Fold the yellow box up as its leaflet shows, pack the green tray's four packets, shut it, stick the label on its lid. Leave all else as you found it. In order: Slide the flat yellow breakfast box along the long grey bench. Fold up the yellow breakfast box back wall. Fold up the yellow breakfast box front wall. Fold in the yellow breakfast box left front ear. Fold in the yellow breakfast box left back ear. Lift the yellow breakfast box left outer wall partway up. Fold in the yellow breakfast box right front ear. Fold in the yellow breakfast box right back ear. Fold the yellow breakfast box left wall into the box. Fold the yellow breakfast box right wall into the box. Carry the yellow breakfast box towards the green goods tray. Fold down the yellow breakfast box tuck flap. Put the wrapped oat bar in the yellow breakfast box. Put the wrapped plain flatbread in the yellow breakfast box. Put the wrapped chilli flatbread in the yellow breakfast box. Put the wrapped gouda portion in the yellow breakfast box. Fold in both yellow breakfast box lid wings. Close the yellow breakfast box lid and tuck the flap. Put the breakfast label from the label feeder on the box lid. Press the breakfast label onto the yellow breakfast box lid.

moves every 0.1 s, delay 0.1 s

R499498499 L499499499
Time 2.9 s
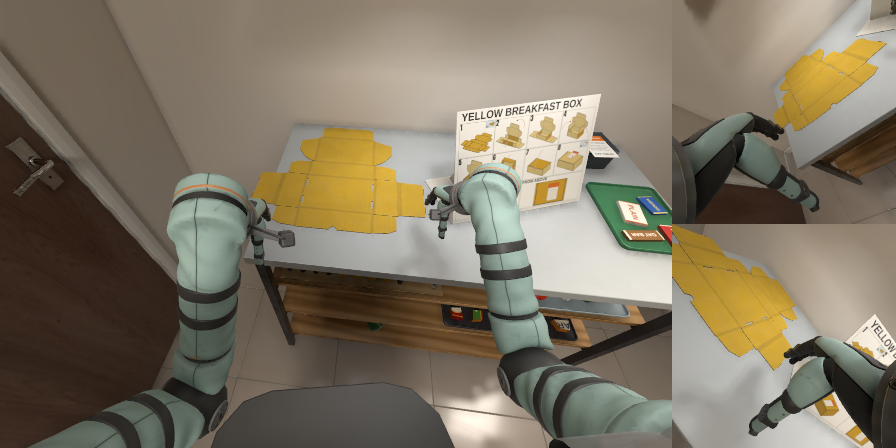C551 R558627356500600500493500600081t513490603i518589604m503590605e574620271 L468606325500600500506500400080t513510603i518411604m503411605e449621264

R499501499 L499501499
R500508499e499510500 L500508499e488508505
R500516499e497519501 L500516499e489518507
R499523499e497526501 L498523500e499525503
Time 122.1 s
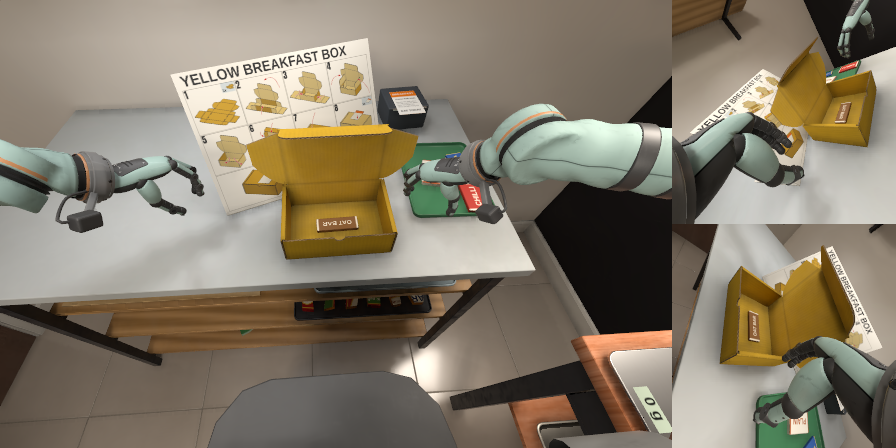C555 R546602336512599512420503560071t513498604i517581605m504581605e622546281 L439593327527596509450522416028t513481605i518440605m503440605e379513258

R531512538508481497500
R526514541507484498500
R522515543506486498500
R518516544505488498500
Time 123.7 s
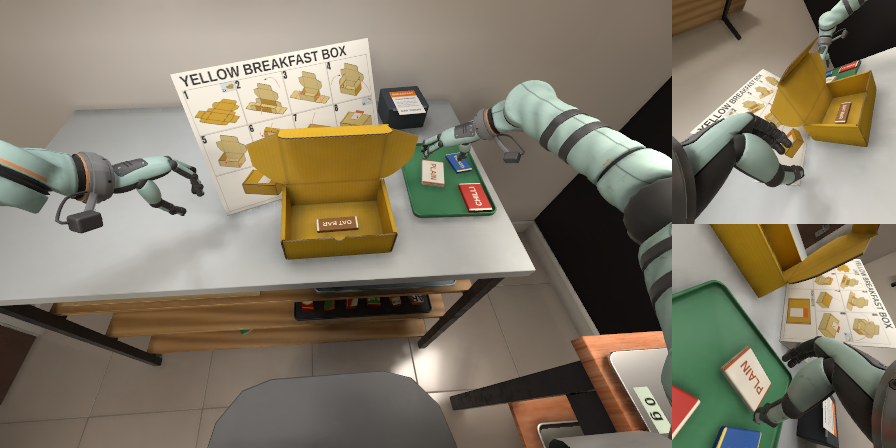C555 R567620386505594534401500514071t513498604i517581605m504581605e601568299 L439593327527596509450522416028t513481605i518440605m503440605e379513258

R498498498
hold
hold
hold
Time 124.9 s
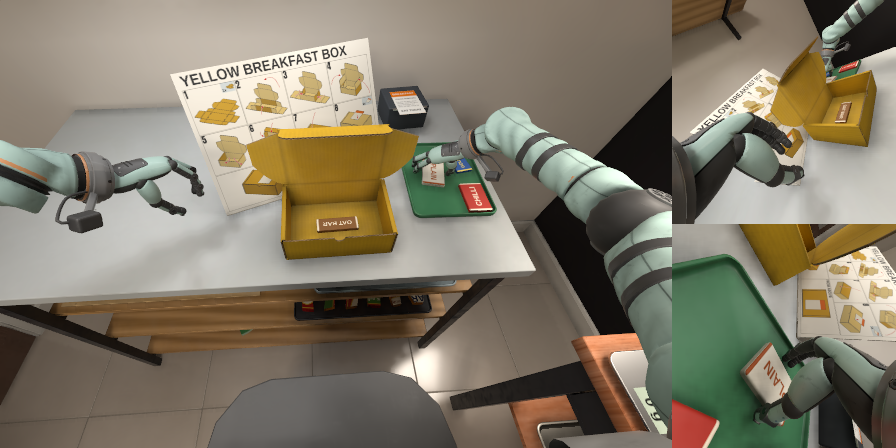C555 R564634387506594534401500517071t513498604i516582605m504581605e595575300 L439593327527596509450522416028t513481605i518440605m503440605e380513258

Ri502499500
hold
Rt500505500i502496500m500497500
Rt500507500i502493500m500495500
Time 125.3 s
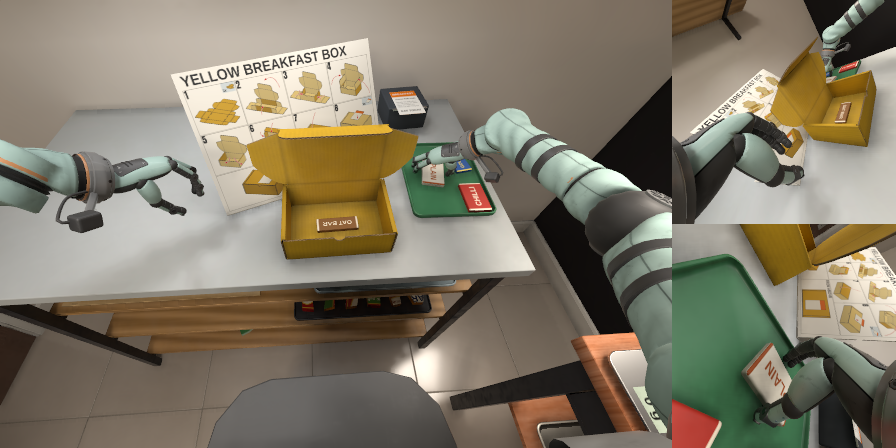C555 R564634387505594534401499517071t513498604i516582605m504581605e595575301 L439593327527596509450522416028t513481605i518440605m503440605e380513258

R500501499500500499500t500507500i501492501m500495500
Rt500507500i501491501m500495500
Rt500507500i501491501m500495500
Rt500507500m500495500
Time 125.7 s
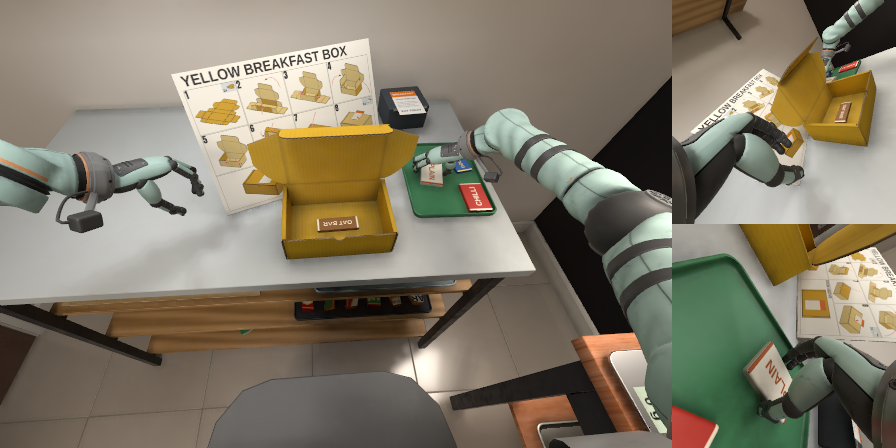C555 R564634387505594534401499517059t513505604i516580605m504575605e595575301 L439593327527596509450522416028t513481605i518440605m503440605e380513258

Rm500495500
Rt500500501i501492501m499500500
hold
hold
Rt500499500
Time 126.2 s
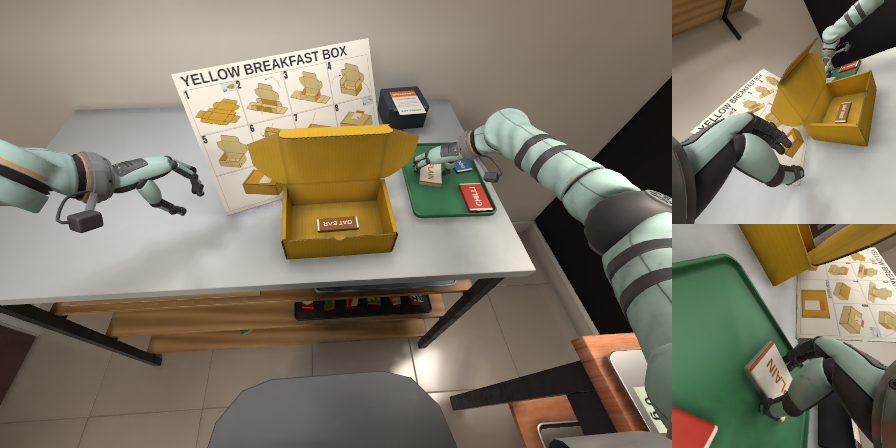C555 R564634387505594534401499517056t512507605i516577605m503574605e595575301 L439593327527596509450522416028t513481605i518440605m503440605e380513258

Rm501500500
Rt500498499
Rt501502500i501496501m501499500
Rt501508500i501492501m500496500
Rt501514499i501488500m500494499
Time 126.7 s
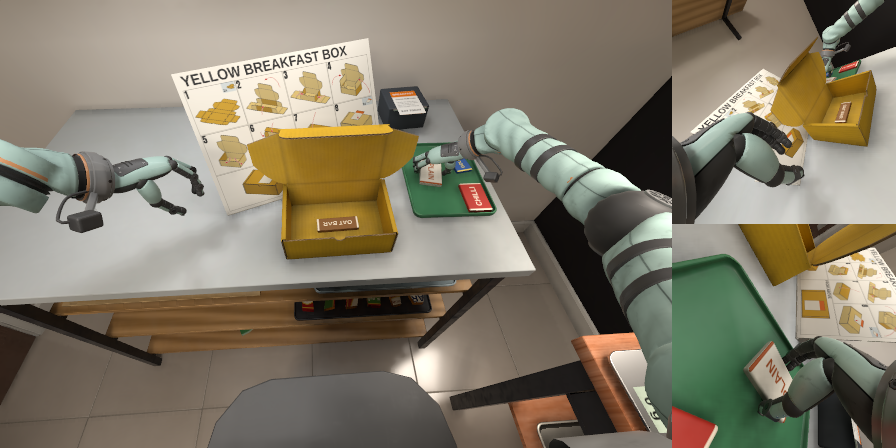C555 R564634387505594534401499517056t513507604i516577605m504574605e595575301 L439593327527596509450522416028t513481605i518440605m503440605e380513258

hold
Rt500512499i501488500m500493499
Rt500512499m500492499
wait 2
R503499498
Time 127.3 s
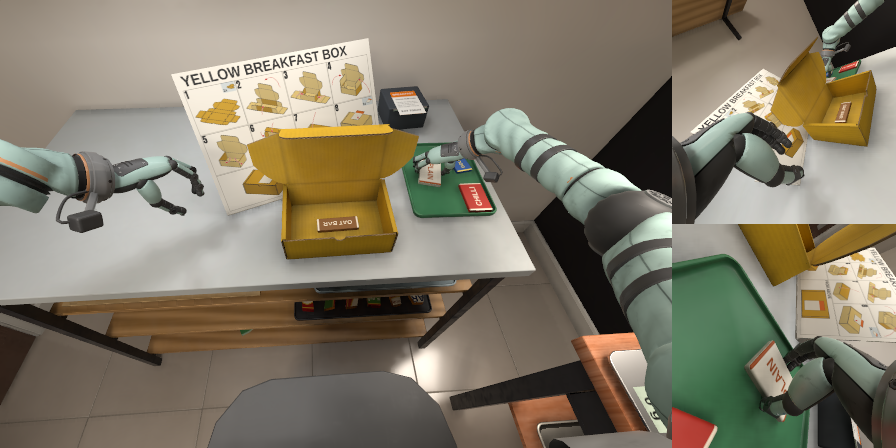C555 R564634387505594534401499517052t513510605i516574605m503574605e595575301 L439593327527596509450522416028t513481605i518440605m503440605e380513258

R503495498
R501486499e505490501
R500477499e507485501
R500468498
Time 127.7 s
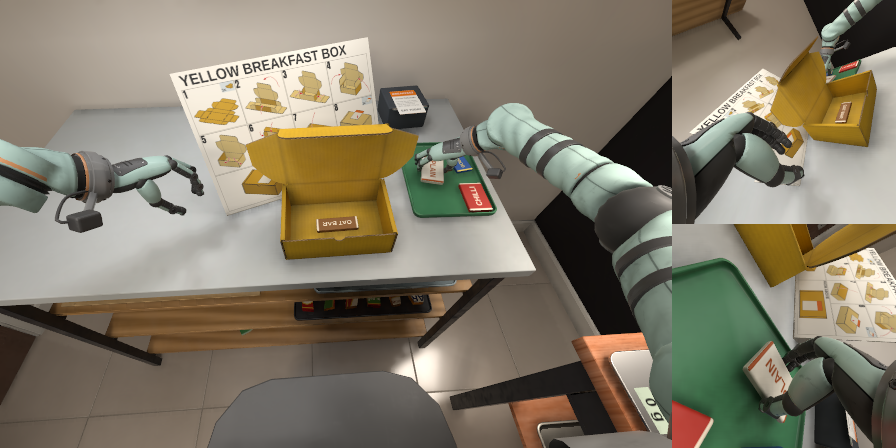C555 R564629386506594534401500517051t513509605i517573605m503572605e597571300 L439593327527596509450522416028t513481605i518440605m503440605e379512257

R500464497
R501470490500501500500
R502478480
R500478468500501501500
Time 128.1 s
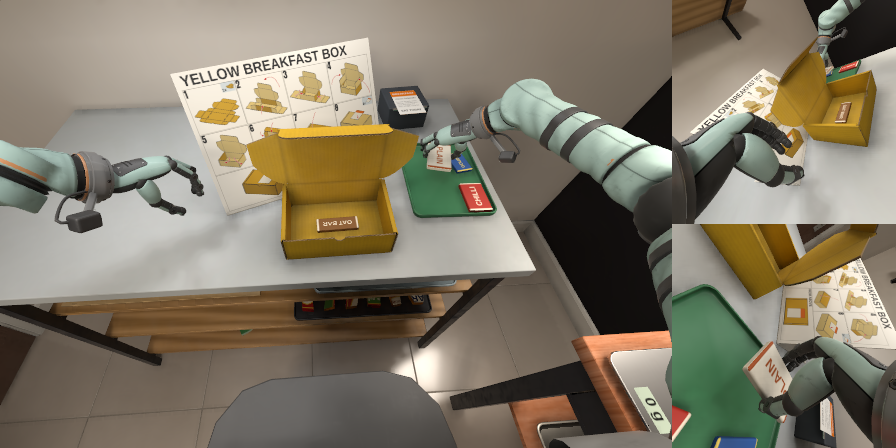C555 R565618384507594534402501518051t513509605i517572605m504572605e602566298 L439593327527596509450522416028t513481605i518440605m503440605e380513257

R497475457500502501500
R490474452e530472474
R484476451499502500500t500514499i500492500e523473477
R478479453499504501500e516478481
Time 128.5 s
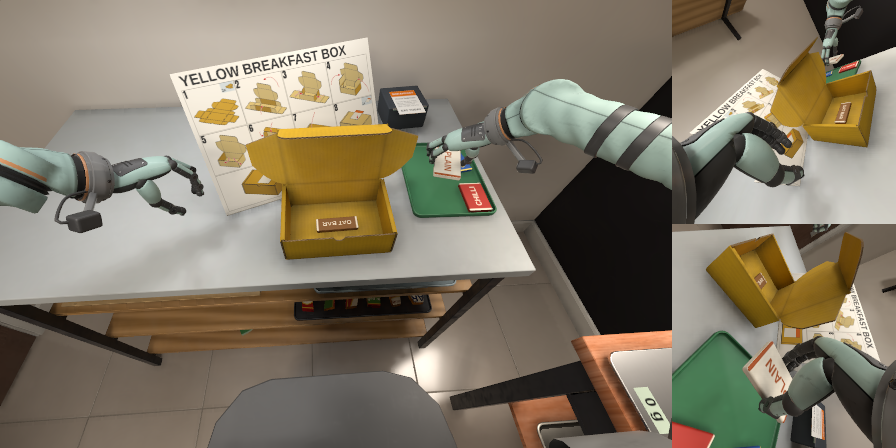C555 R562608366507594535402500520051t513509605i517572605m504572605e616557287 L439593327527596509450522416028t513481605i518440605m503440605e379513258

R472483456499505501500
R467486459498505501500
R463489460498507501500
R459491463498509502500
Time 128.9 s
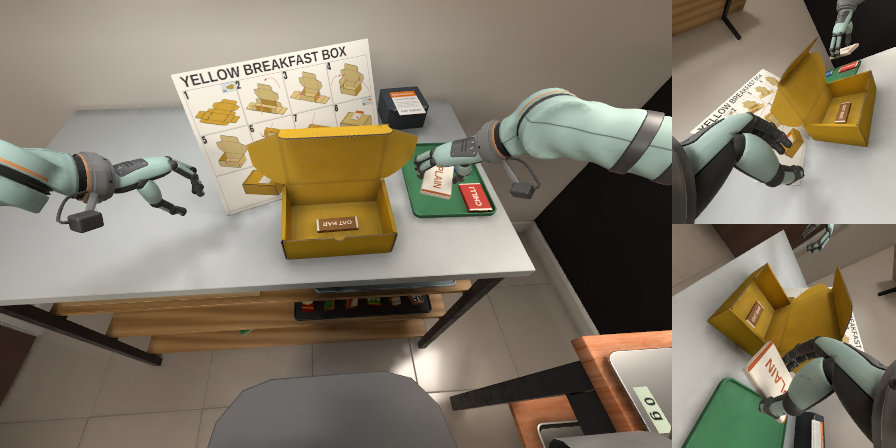C555 R549601348510594533404500529051t513509605i517572606m504572605e622548281 L439594327527596509450522416028t513481605i518440605m503440605e380513258

R456495466497511503500
R454498471495514504500
R452500476494518505500
R451503481493522505500
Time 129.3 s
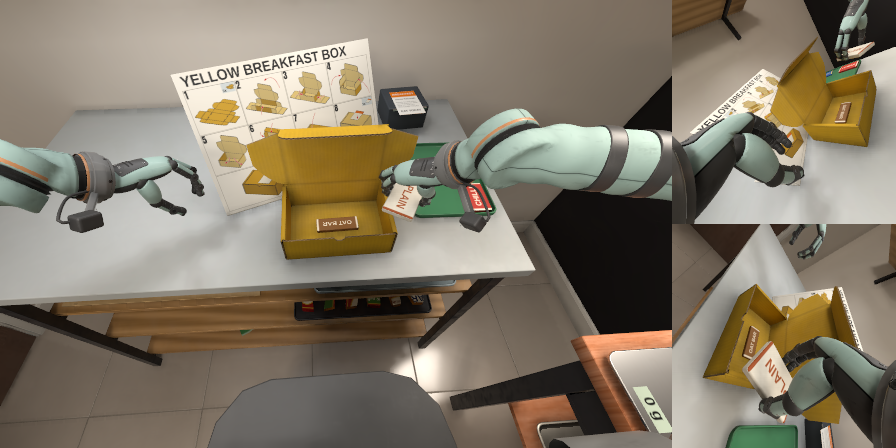C555 R530600334511596526411498546051t513509605i517572606m504572605e617549288 L439593327527596509450522416028t513481605i518440605m503440605e380513258

R452506485492526504500
R456508492494528501500
R463509499498529497500
R470509505501529494500
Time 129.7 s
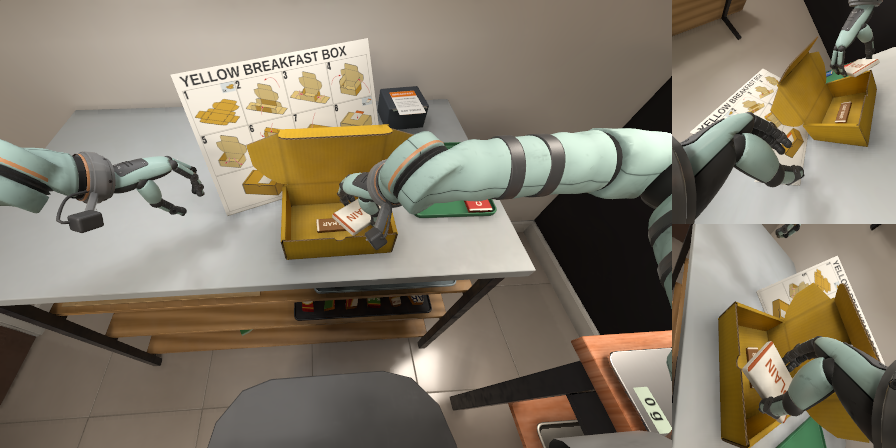C555 R509604329518598511440502580051t513509605i517572606m504572605e589555308 L439594327527596509450522416028t513481605i518440605m503440605e380513258

R476510512503529492500
R484512521504529492500
R492513528505527494500
R500510528504521496500
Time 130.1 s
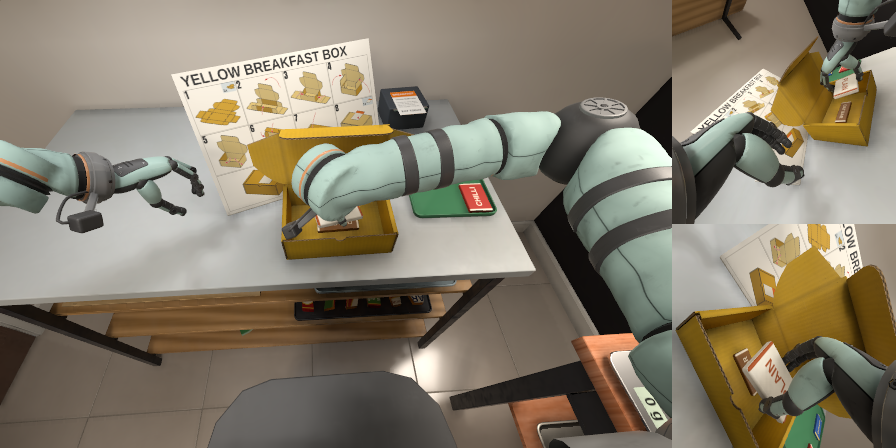C555 R501610337532595505479502598051t513509605i517572606m504572605e566554314 L439594327527596509451522416028t513481605i518440605m503440605e380513258

R505507523501514498500
R506504513500507500500
R504500504
hold
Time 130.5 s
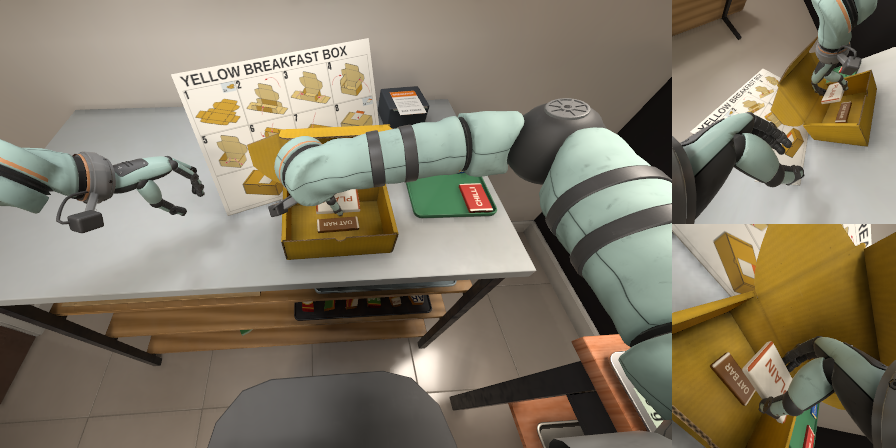C555 R502612344534594502492501600051t513509605i517572606m504572605e562554314 L439594327527596509450522416028t513481605i518440605m503440605e380513258

hold
R501499499
hold
R502499500
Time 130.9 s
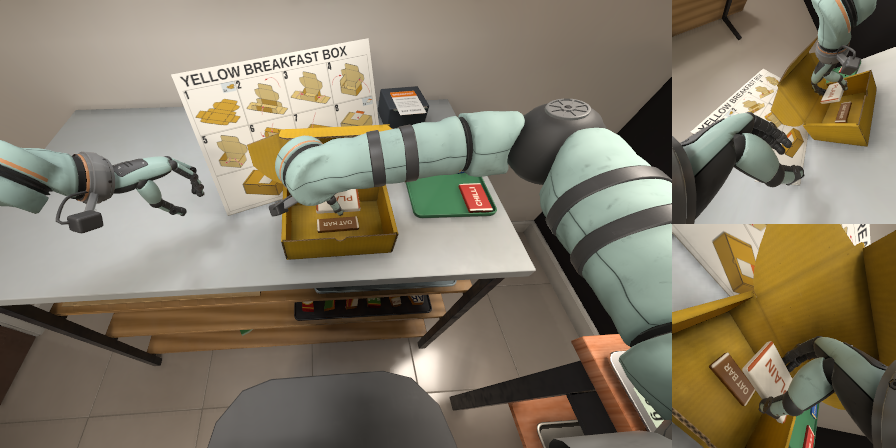C555 R502612344534594502491501600051t513509605i517572606m504572605e563554315 L439594327527596509450522416028t513481605i518440605m503440605e380513258

R503499500t501515499i499492500m501494500
hold
hold
hold
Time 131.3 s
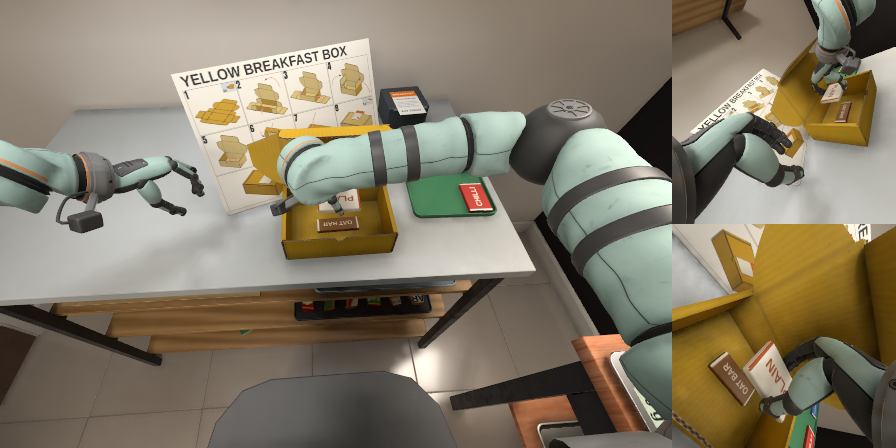C555 R502612344534594502491501600051t513509605i517573606m504573605e563555314 L439594327527596509450522416028t513481605i518440605m503440605e380513258

R500506498501500500500
R500516498
R500529499
R500537499501500500500
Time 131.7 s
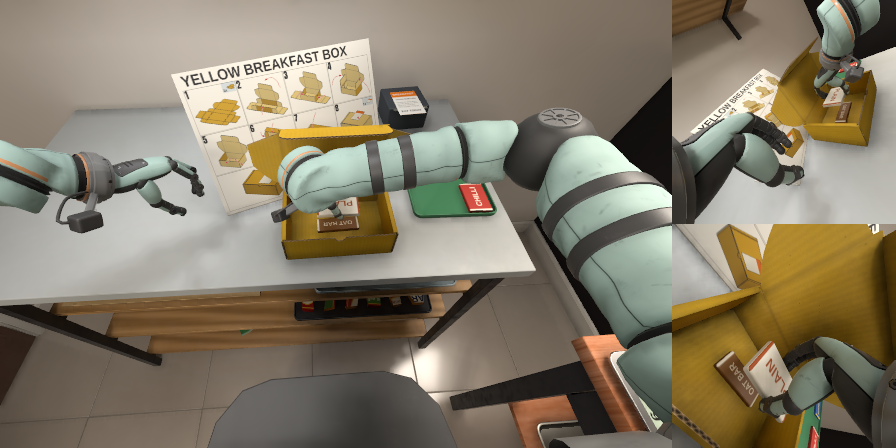C555 R502618344534594503491500600051t513509605i517573606m504573606e562557314 L439594327527596509450522416028t513481605i518440605m503440605e380513258

R501534499
R501526498
R501513498
R501503499
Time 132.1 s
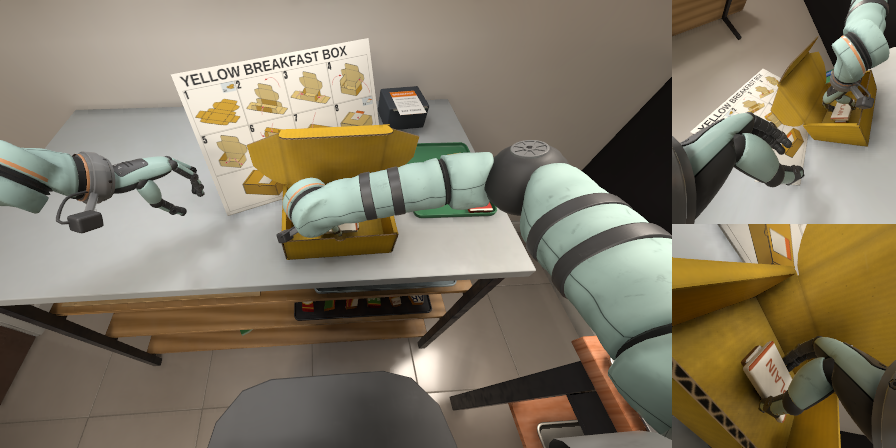C555 R502632344534594503492500600051t513509605i517573606m504573606e560567312 L439594327527596509450522416028t513481605i518440605m503440605e380513258

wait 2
Rt501511499i500493500m500495500
Rt500504500i500498500m500498500
Rt500499500i500501500m500501500
Rt500499500i500502500m500502500
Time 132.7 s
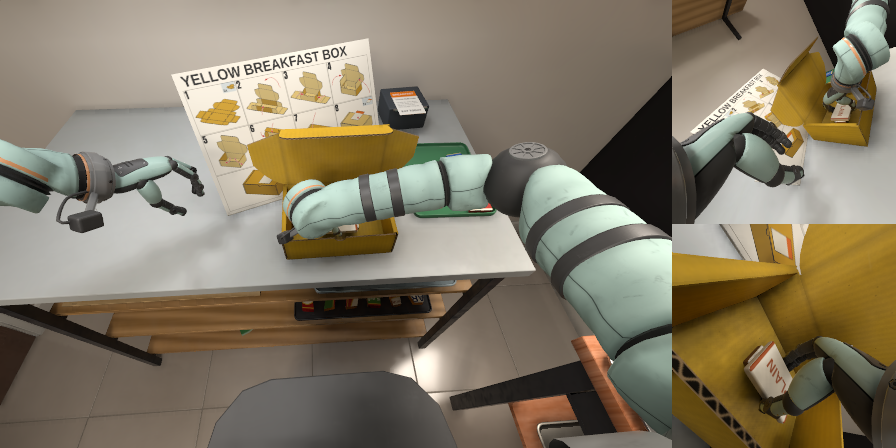C555 R502632344534594503492500600052t512508605i516573606m504573606e560567313 L439594327527596509450522416028t513481605i518440605m503440605e380513258

Rt500498500i500502500m500502500
Rt500498500i500502500m500503500
Rt500493500i500506500m500505500
Rt500493500i501505500m500505500
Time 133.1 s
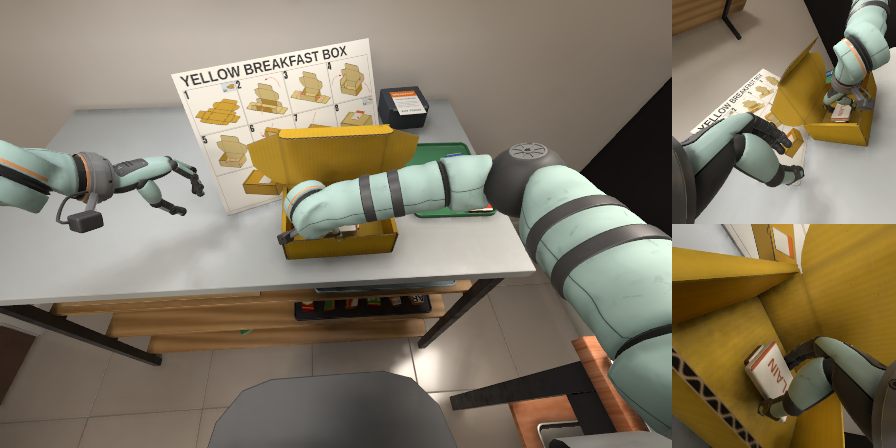C555 R502632344534594503492500600057t512506605i516576606m504576606e560567312 L439594327527596509450522416028t513481605i518440605m503440605e380513258

Ri501503500
hold
hold
Rm499500500
hold
Rt501499500
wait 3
R501498499
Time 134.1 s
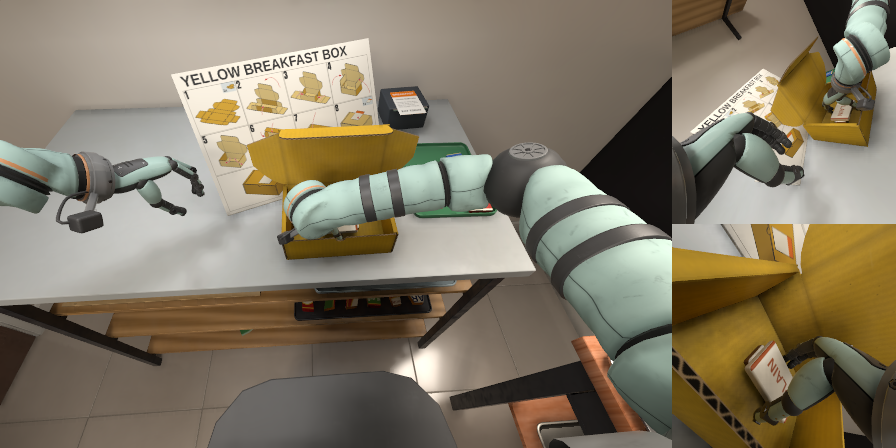C555 R502632344534594503492500600069t513498605i517580606m503580606e560567312 L439594327527596509450522416028t513481605i518440605m503440605e380513258

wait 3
R500490499t500499500i500501500m500501500
R500481499
R501472499
R501465499
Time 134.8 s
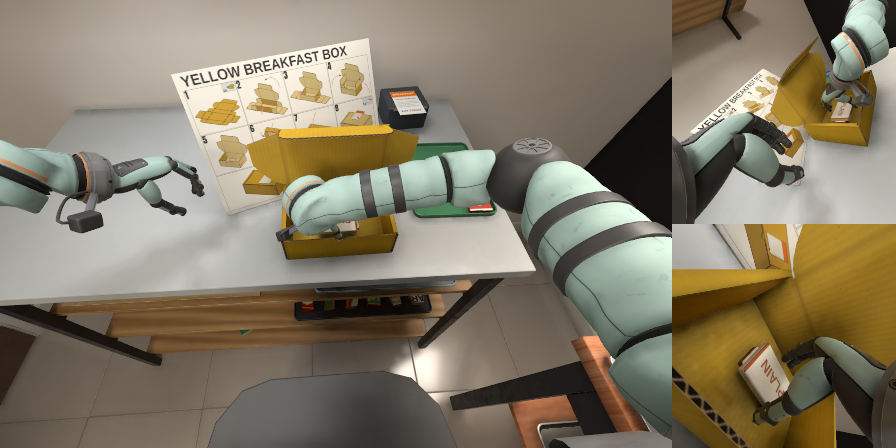C555 R502627344534594503491500600071t513497605i517581606m503581606e561563313 L439594327527596509450522416028t513481605i518440605m503440605e380513258

R501462499
R501463497499500500500
R505469493499497500500
R511475487500493500500
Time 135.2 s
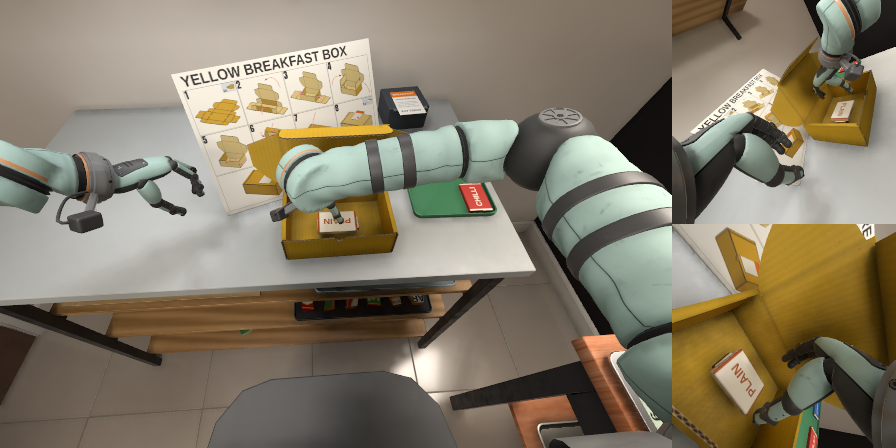C555 R502613344534594503491500600071t513497605i517581606m503581606e563556314 L439594327527596509450522416028t513481605i518440605m503440605e380513258

R520472481499487499500
R528465477498480498500
R534465478497475497500
R538467482496473497500
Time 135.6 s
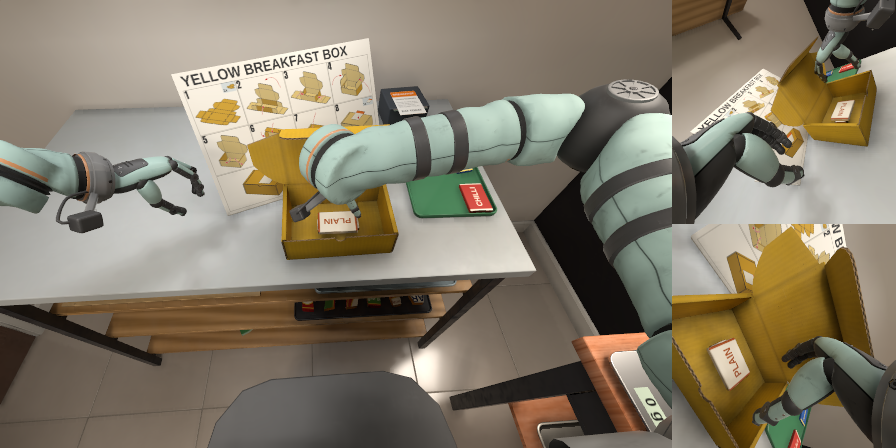C555 R509600337534594509472501596071t513497605i517581606m503581606e576548313 L439594327528596509450522416028t513481605i518440605m503440605e380513258

R540472488496472497500
R542476492496471498500
R546480497496471499500
R549483501497471501500
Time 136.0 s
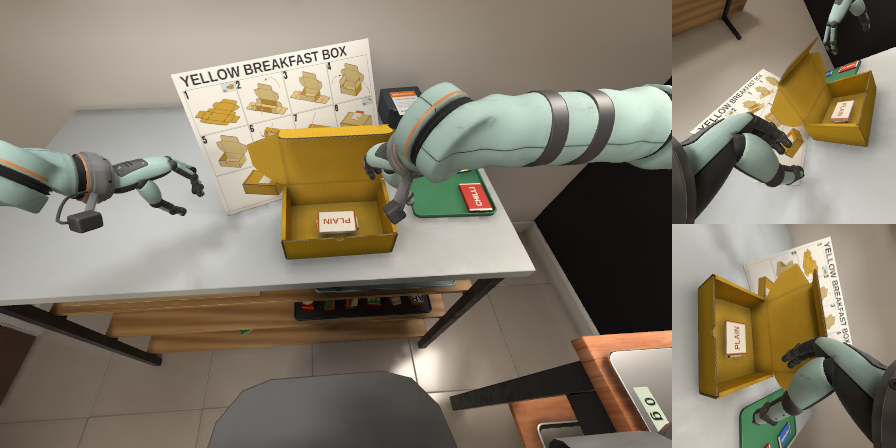C555 R526588331531593518435508576071t513497605i517581606m503581606e602544301 L439594327527596509450522416028t513481605i518440605m503440605e380513258

R552488505499472503500
R554494510500473504500
R553500515501476504500
R551506519502479503500
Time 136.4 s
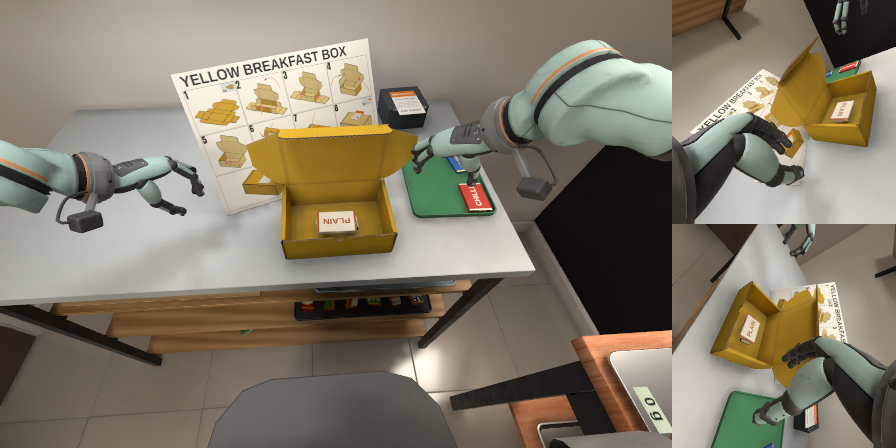C555 R547584334519595526409506541071t513497605i517581606m503581606e624542277 L439593327527596509450522416028t513481605i518440605m503440605e379513258

R548513522503482502500
R543519524502485502500
R539525525501487501500
R534529526501489500500
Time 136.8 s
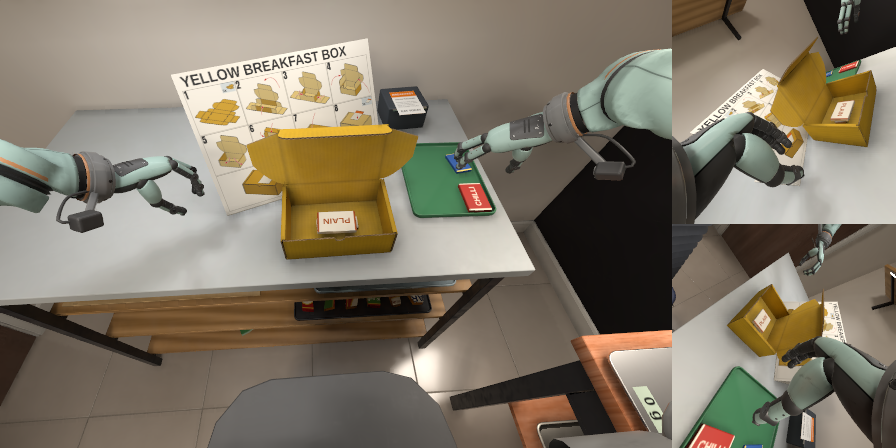C555 R568589344506594532401501515071t513497605i517581606m503581606e628544268 L439593328527596509450522416028t513481605i518440605m503440605e380513258

R529533526501491499500
R524537526501493499500
R519540526501494499500
R515541525501495499500
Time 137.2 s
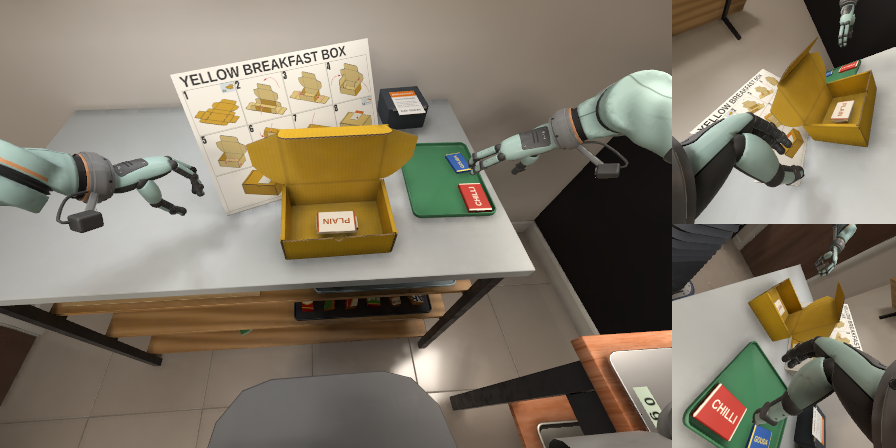C555 R581604356500594533400499502071t513497605i517581606m503581606e625556274 L439593327527596509450522416028t513481605i518440605m503440605e379513258

R510533519501497499500
R505523512501498498500
R501511506
R499502501
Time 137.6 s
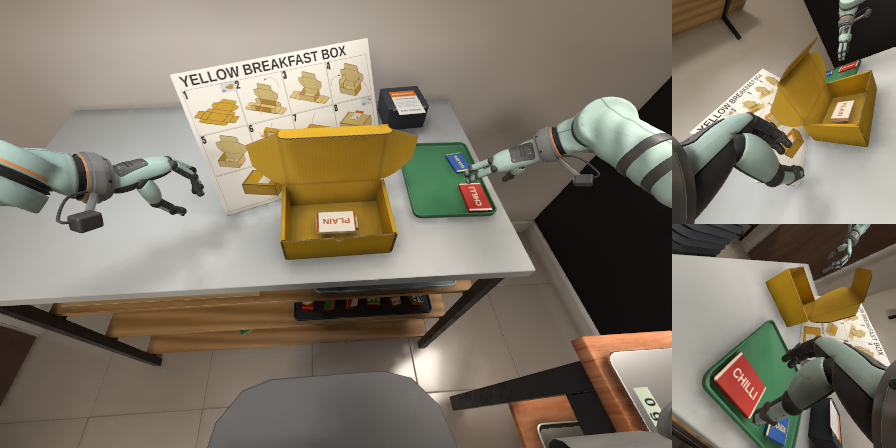C555 R587619364498594534400499496071t513497605i517581606m503581606e619567282 L439594327527596509450522416028t513481605i518440605m503440605e379513258

hold
hold
hold
hold
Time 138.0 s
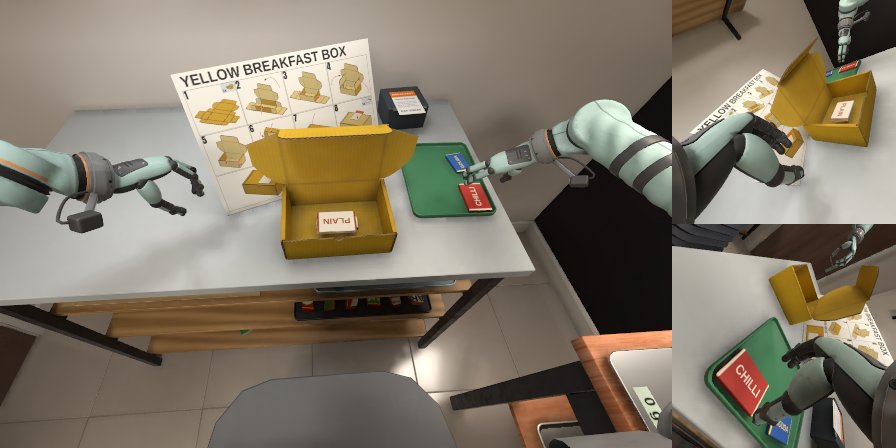C555 R587620365499594534400500496071t513497605i517581606m503581606e618568282 L439593327527596509450522416028t513481605i518440605m503440605e379513258

R499498499
R498498499
hold
R499498499
hold
R500498499
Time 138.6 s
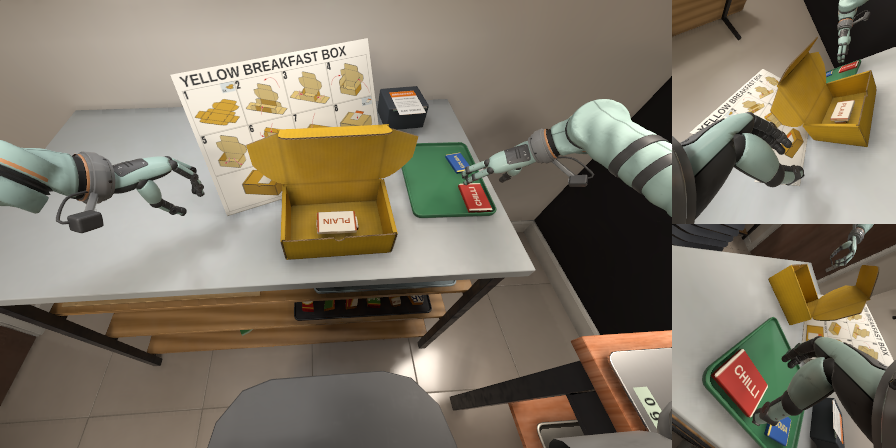C555 R586620365499594534400500496071t513497605i517581606m503581606e618568283 L439593327527596509450522416028t513481605i518440605m503440605e379513258

R497505499
R492518498500499501500
R491524497
R495521498
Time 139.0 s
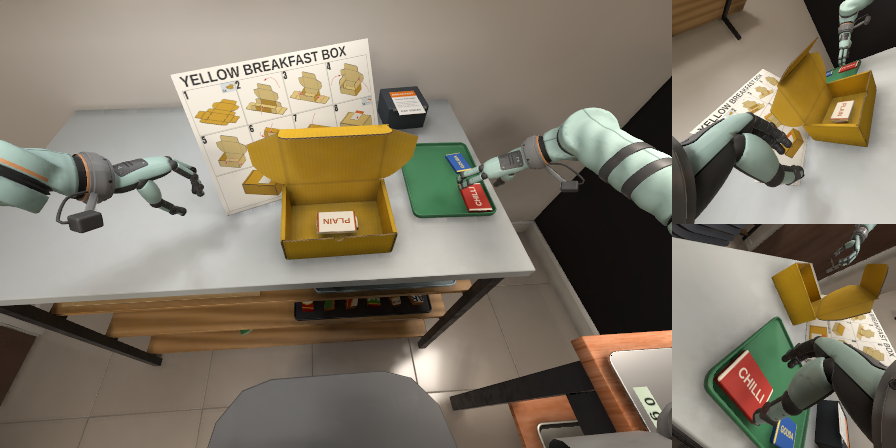C555 R584625365498594534400500495071t513497605i517581606m503581606e617570283 L439593327527596509450522416028t513481605i518440605m503440605e379513258

R499514499
R500508498
R499504498
R499501499
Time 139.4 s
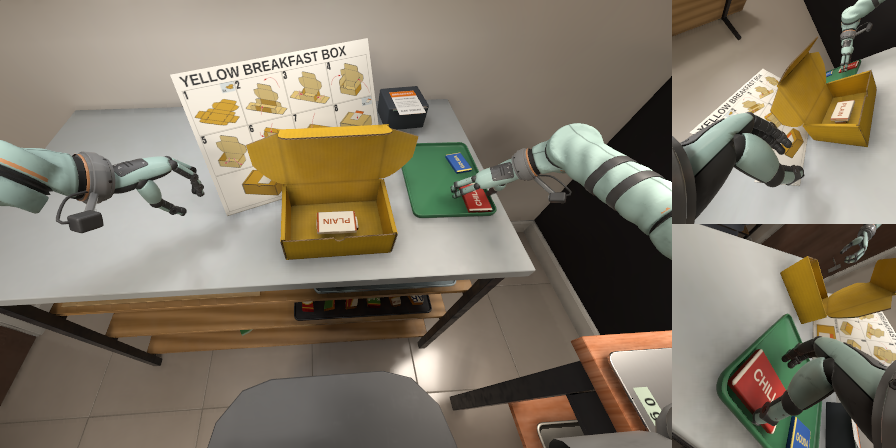C555 R584631365498594534400500495071t513497605i517581606m503581606e615574283 L439593327527596509450522416028t513481605i518440605m503440605e379513258

R499500499
R498499499
R497499499t500501500
R495499499
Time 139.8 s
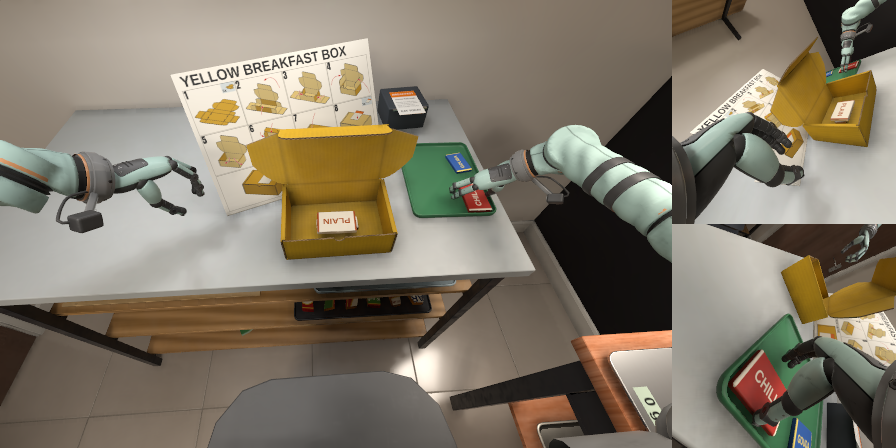C555 R583632365498594534400500495072t513496605i517581606m503581606e615575283 L439593327527596509450522416028t513481605i518440605m503440605e379513258

R494499499
R494499498t500502500
R494499498
R496499499t501502500
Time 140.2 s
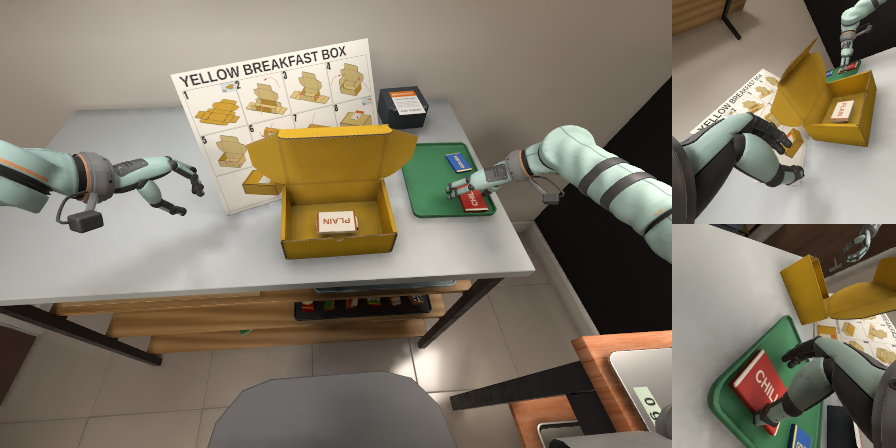C555 R581632365498594534400500495071t512497604i517581606m503581606e615575283 L439594327527596509450522416028t513481605i518440605m503440605e379513258

R497499499
hold
R501498499
R503497499
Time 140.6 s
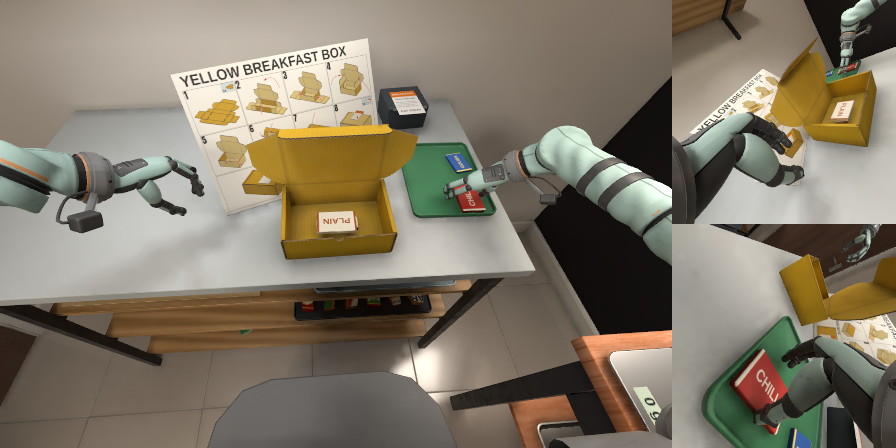C555 R580632365498594534400500495071t512498604i517581606m503581606e615575284 L439594327527596509450522416028t513481605i518440605m503440605e379513258

R505497499
R506498499
R504498499t500499500
hold
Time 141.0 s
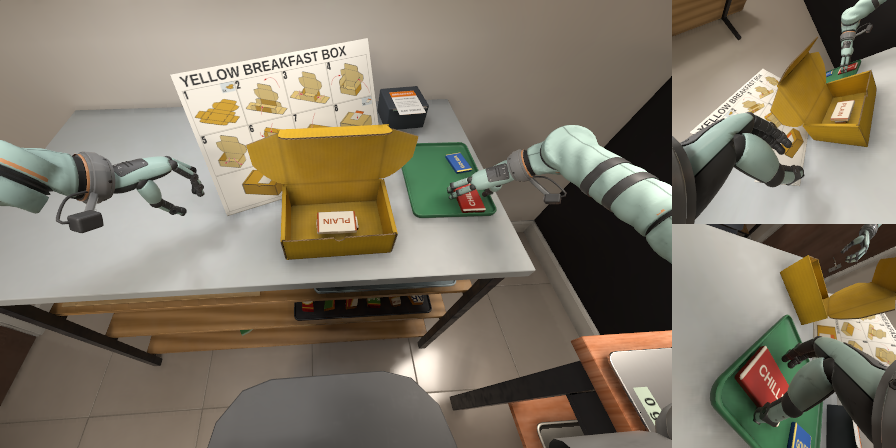C555 R582632365498594534400500495070t513498604i517581606m503581606e615575283 L439593327527596509450522416028t513481605i518440605m503440605e379513258

R500498499
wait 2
R500502500
R500505500
R500505500
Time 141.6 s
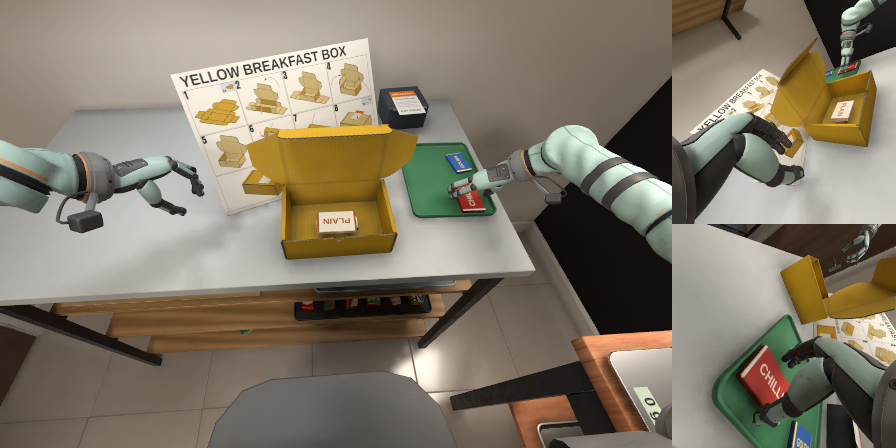C555 R582632365498594534400500495071t513497604i517581606m503581606e615575283 L439593327527596509450522416028t513481605i518440605m503440605e379513258

R500504499500500499500
hold
R500501499i501500500
hold
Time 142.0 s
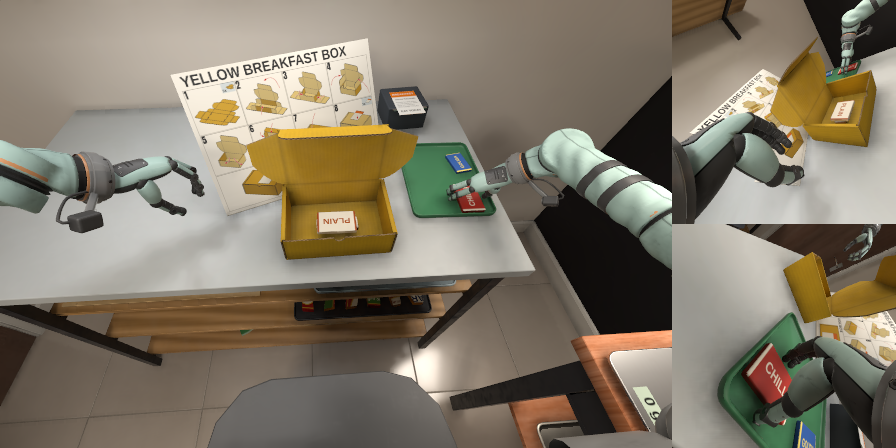C555 R582634365498594534400500495071t513497604i516581605m503581606e614576284 L439593327527596509450522416028t513481605i518440605m503440605e380513258

hold
Rt500506500i501495500m500496500
hold
Rm500496500
